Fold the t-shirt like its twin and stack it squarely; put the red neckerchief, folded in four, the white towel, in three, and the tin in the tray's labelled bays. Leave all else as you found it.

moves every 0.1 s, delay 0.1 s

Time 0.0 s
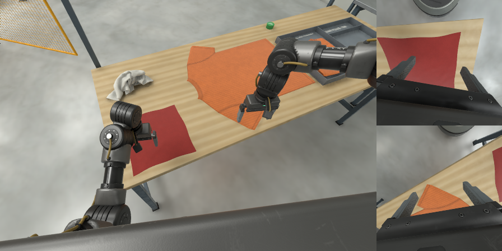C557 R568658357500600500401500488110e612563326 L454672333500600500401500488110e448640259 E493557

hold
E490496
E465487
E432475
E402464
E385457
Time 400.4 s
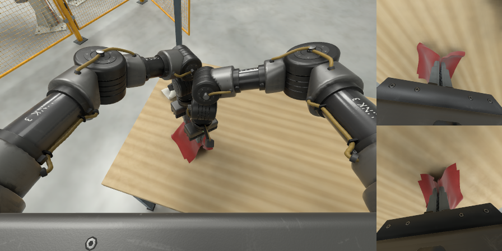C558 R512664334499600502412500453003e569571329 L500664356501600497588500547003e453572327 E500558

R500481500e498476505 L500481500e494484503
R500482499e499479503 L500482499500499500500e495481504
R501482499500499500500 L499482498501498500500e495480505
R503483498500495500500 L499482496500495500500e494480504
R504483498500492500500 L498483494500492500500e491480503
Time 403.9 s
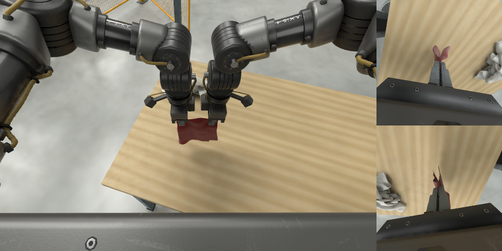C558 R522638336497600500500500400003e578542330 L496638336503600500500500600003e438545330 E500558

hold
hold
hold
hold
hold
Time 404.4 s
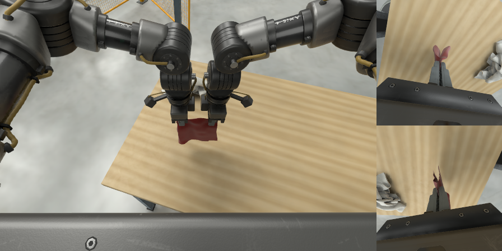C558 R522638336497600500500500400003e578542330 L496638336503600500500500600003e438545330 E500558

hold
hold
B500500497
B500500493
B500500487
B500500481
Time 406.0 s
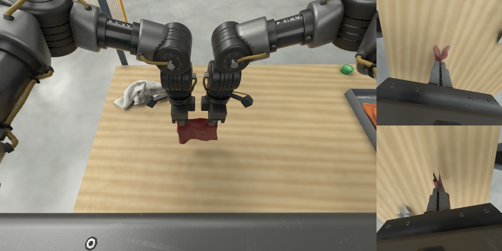C558 R522638336497600499500499400003e578541330 L496638336503600500500500600003e439545330 E500558

R501500500 B500500431
B500500426
B500500425
B500500422
B500500420
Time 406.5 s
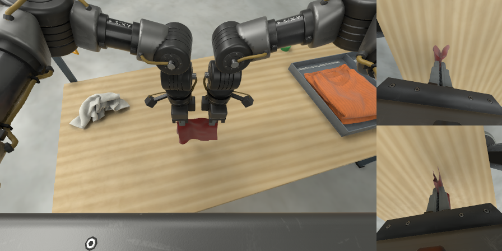C558 R522638336497600499500499400003e578542330 L496638336503600500500500600003e439545330 E500558

L500500499 B500500417
B500500418
B500500416
B500500414
B500500415
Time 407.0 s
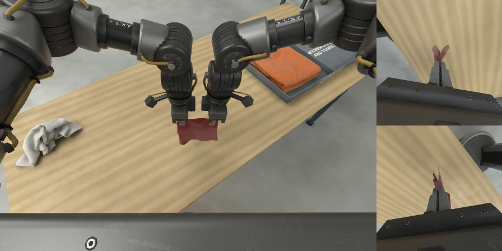C558 R522638336497600499500499400003e578542330 L496638336503600500500500600003e439545330 E500558

B500500415
B500500416
B500500418
B500500419
B500500420
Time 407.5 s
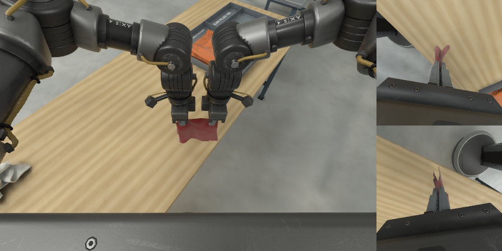C558 R522638336497600499500499400003e575542332 L496638336503600500500500600003e435545328 E500558

B500500421
B500500424
B500500429
B500500431
B500500436
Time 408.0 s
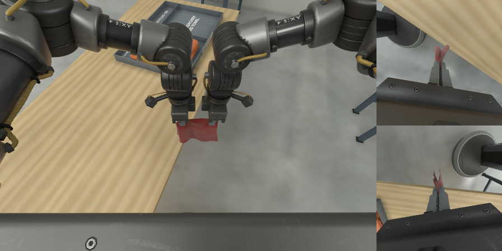C558 R522638336497600499500499400003e575542332 L496638336503600500500500600003e436545329 E500558

B500500439
B500500443
B500500447
B500500452
L499500500 B500500457
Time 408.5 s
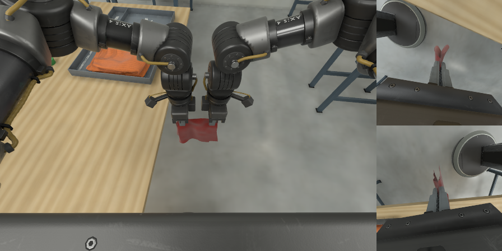C558 R522638336497600499500499400003e576542331 L496638336503600500500500600003e437545329 E500558

B500500463
B500500467
R499500500 B500500472
R499500500 L499499500 B500500478
B500500484
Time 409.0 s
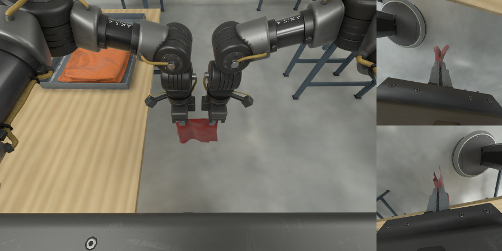C558 R522638336497600500500500400003e578542330 L496638336503600500500500600003e438545330 E500558

L498500500 B500500490
B500500495
hold
R499500500
hold
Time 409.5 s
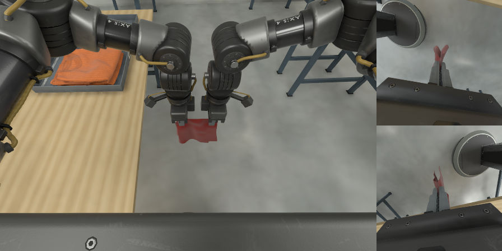C558 R522638336497600499500500400003e578542330 L496638336503600500500500600003e438545330 E500558

hold
hold
hold
hold
B501500500
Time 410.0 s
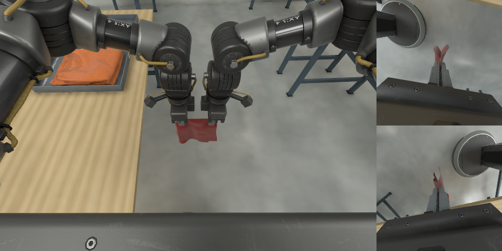C558 R522638336497600499500500400003e578542330 L496638336503600500500500600003e438545330 E500558

B504500500
B508500500
B512500500
B515500499
B518500499
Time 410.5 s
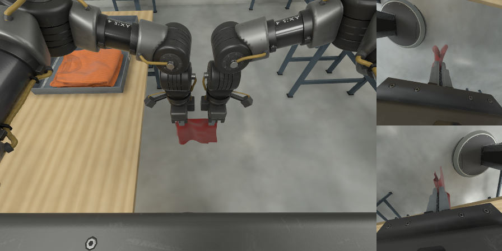C558 R522638336497600500500500400003e578542330 L496638336503600501500499600003e438545331 E500558

B522500500
B526500500
B530500500
B533500500
B536500500
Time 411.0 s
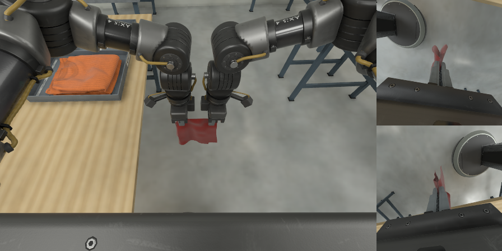C558 R522638336497600500500500400003e578542328 L496638336503600501500499600003e438545329 E500558

B539500500
B542500500
B545500500
B549500500
B551500500
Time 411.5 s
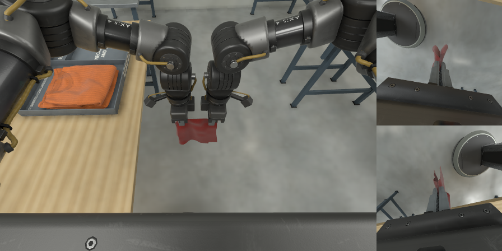C558 R522638336497600500500500400003e578542331 L496638336503600501500499600003e438545331 E500558

B554500499
B556500499
B558500500
B560500500
B562500500
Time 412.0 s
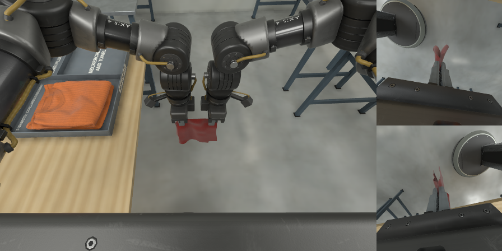C558 R522638336497600500500500400003e578542327 L496638336503600501500499600003e438545327 E500558

B564500500
B565500499
B566500499
B569500500
B570500500
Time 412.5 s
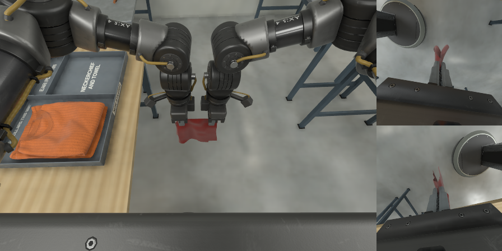C558 R522638336497600500500500400003e578542327 L496638336503600501500499600003e438545327 E500558

B570500499
B572500499
B572500500
B572500500
B572500500
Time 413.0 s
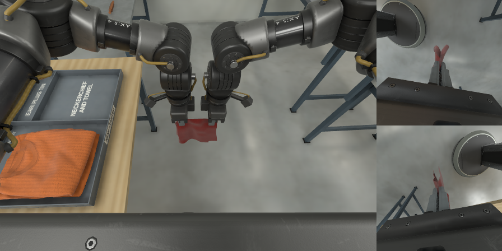C558 R522638336497600499500499400003e578542330 L496638336503600500500500600003e438545330 E500558

B572500499
B571500499
B572500500
B572500500
B569500500
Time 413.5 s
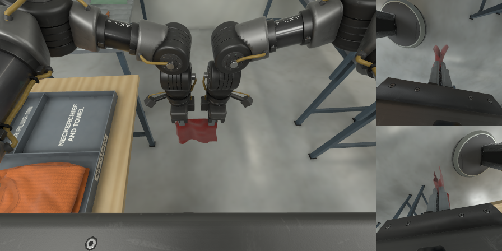C558 R522638336497600499500499400003e578542330 L496638336503600500500500600003e438545330 E500558

B570500499
B568500499
B567500500
B564500500
B562500500
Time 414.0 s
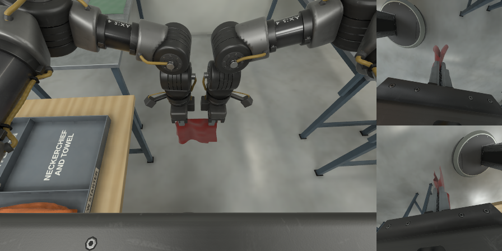C558 R522638336497600499500499400003e578542326 L496638336503600500500500600003e438545326 E500558

B562500500
B559500500
B558500499
B555500499
B552500500
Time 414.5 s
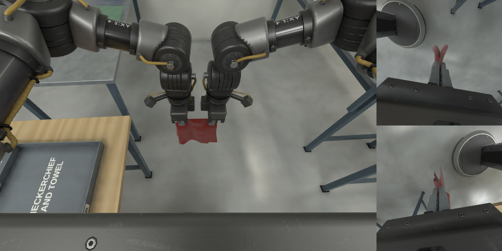C558 R522638336497600499500499400003e578542330 L496638336503600500500500600003e438545330 E500558

B550500500
B547500500
B544500500
B541500500
B538500499
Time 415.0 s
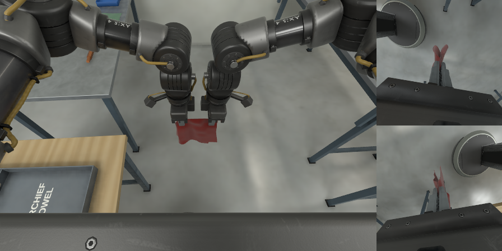C558 R522638336497600499500499400003e578542330 L496638336503600500500500600003e438545330 E500558

B536500499
B531500500
B528500500
B525500500
B521500500
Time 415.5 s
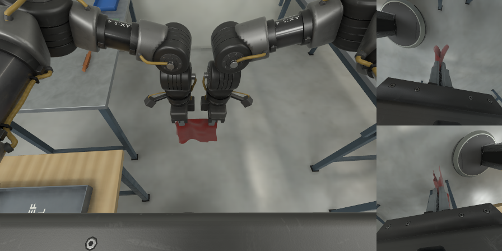C558 R522638336497600499500499400003e578542330 L496638336503600500500500600003e438545330 E500558

B517500500
B514500500
B510500500
B507500500
hold
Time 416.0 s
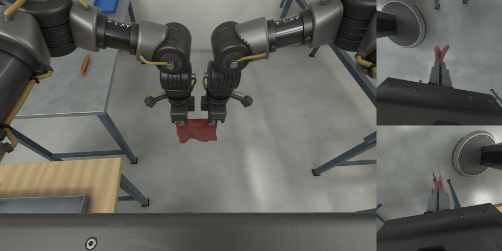C558 R522638336497600499500499400003e578542330 L496638336503600500500500600003e438545330 E500558

B501500503
B501500508
B502500515
B503500522
B505500528
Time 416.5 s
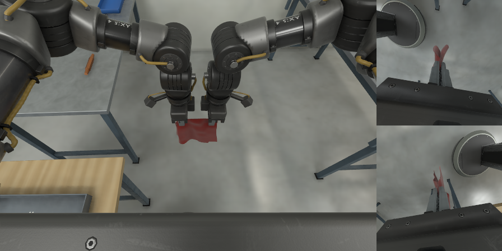C558 R521638336497600500500500400003e577542331 L496638336503600501500499600003e438545331 E500558

R498500501 B506500534
L499500500 B506500540
B507500546
B508500552
L498500500 B509500556
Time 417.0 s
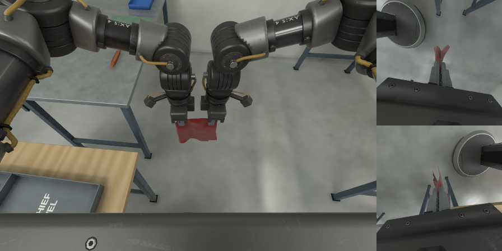C558 R521638336497600500500500400003e577542330 L496638336503600500500500600003e438545331 E500558

R499500500 B510500562
B511500565
B511501569
B511501573
B512501577
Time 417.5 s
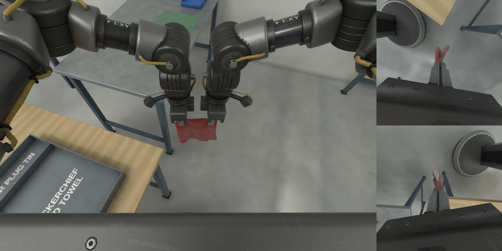C558 R521638336497600499500499400003e580542327 L495638336503600500500500600003e441545332 E500558

B513501579
R499500500500499500500 B513501581
B513501581
B514501583
B514501585
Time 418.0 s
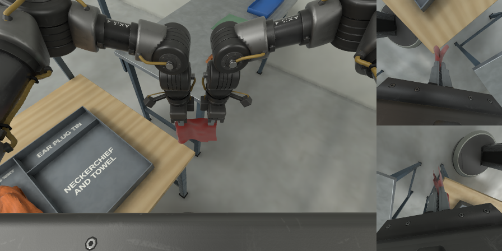C558 R521638336497600499501499400003e581542327 L495638336503600500500500600003e441545332 E500558

B514501585
B513501583
B513501583
B513501582
B513501579
